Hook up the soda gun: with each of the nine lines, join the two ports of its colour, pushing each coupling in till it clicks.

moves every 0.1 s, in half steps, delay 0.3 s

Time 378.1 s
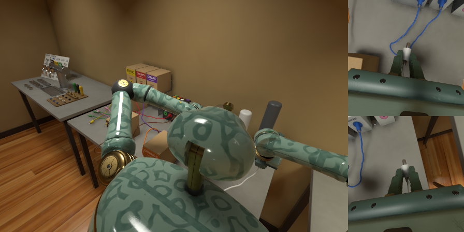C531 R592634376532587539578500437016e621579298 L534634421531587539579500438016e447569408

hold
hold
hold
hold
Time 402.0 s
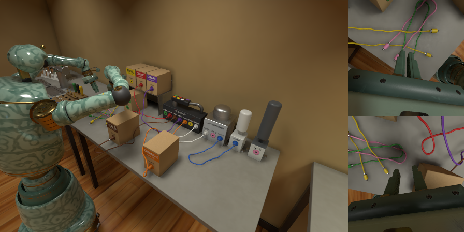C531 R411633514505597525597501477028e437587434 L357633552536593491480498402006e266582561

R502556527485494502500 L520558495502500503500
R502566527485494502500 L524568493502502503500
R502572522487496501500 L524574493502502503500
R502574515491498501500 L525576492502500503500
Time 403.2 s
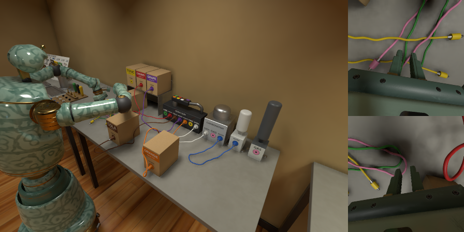C531 R412668522501600509598500482020e433605448 L370669549530595493479500402018e284598563

R500498500
hold
R499504498 L500504500
R498510497497502499500 L502510499
R499520494497506499500 L505520497
R497526495497506499500 L508528498
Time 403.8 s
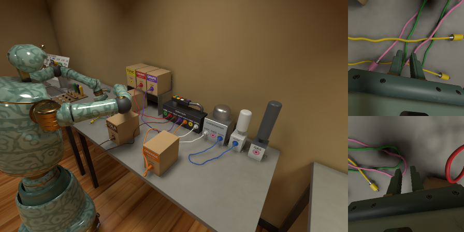C531 R412669521501600509598500482020e433606448 L370670549530595493479500402018e285599563

R497528495498506501500 L508530498
R498526497498504501500 L506526499502500499500
R500520496 L503520498
R499514498 L503514498
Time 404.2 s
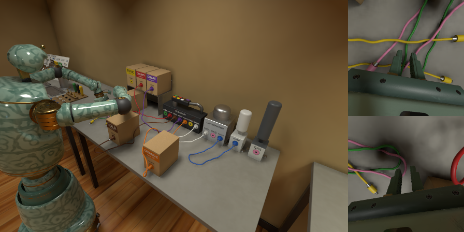C531 R411673521502600507598500479020e433608448 L372674549530595493479500402018e287602562

R499510498 L503508498
L502504499
hold
L499500498
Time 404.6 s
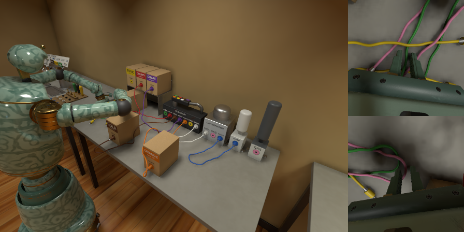C531 R411678520502600506597500477020e433610448 L373679549530595494479500402018e288605562

R500500500500500500480 L499500498500500500482
hold
hold
R499498498
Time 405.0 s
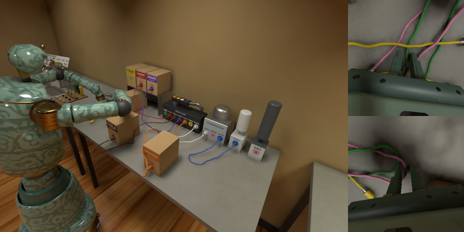C531 R411679520502600506597500477020e433611448 L373680549531595494479500402018e289605562

hold
hold
R500498500500500500518
hold
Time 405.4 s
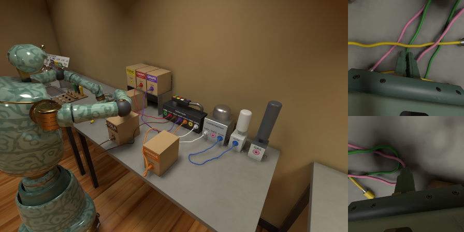C531 R411679520501600506597500477000e432611448 L373680549530595494479500402005e289605562

hold
hold
hold
hold
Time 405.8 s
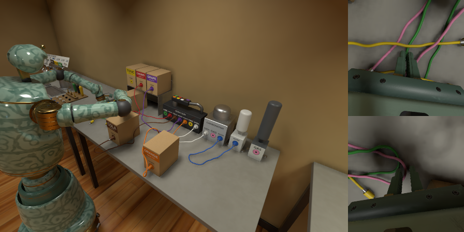C531 R411679520501600506597500477018e432611448 L373680549530595494479500402005e289605562

R499500498
R499502498
R500504500
R500508500502500499500
R500510500
R500508500
R498504501
R498502501
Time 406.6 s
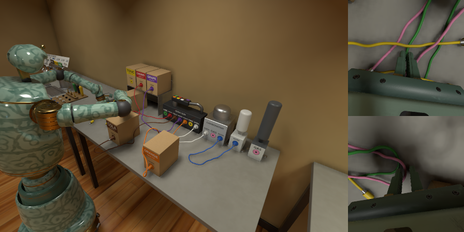C531 R411680520502600507597500477018e432612448 L373680549530595494479500402005e289605562

hold
hold
R499498498500502500482
hold
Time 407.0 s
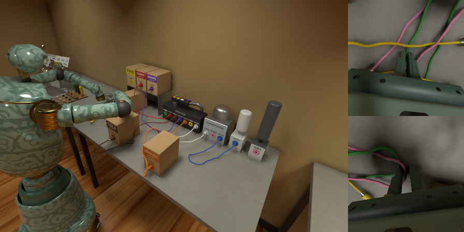C531 R411681521502600507597500477018e432612449 L373680549530595494479500402005e289605562

hold
hold
hold
hold
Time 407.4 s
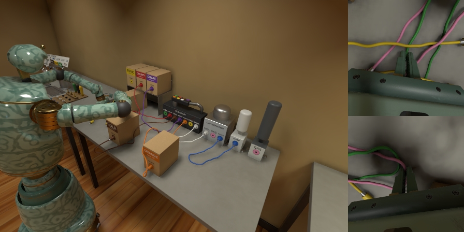C531 R411681521502600507597500476005e432612449 L373680549530595494479500402005e289605562

L500494500
L500488500
R502492499 L500478500
R503482498 L500472500
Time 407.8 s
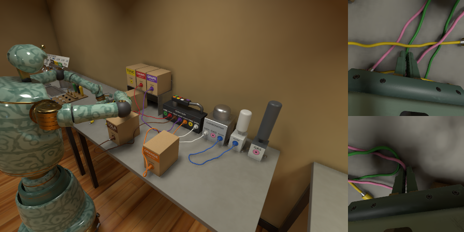C531 R411681521502600507597500476005e432612449 L373680549530595494479500402005e289605562

R505468497502498499500 L500468500
R507454496 L500468500
R511444496502500499500 L500478500
R513436495502502499500 L500486500
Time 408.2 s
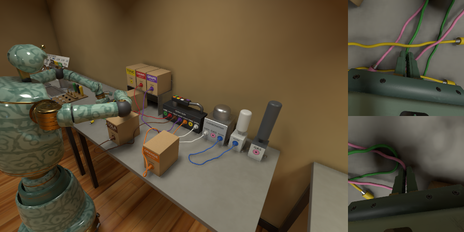C531 R412679520502600507597500476005e432611448 L373675549530595494479500402005e288603562

R517434493504504500500 L500492500
R518432492504504500500
R522434489503506498500
R524432490503506498500
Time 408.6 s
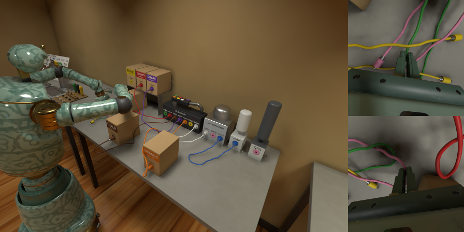C531 R415666519503600509597499476005e434605446 L373671549531595494479500402005e288600562

R528434488506508499500
R529434485506510499500
R531436482508512498500
R534438480510512497500
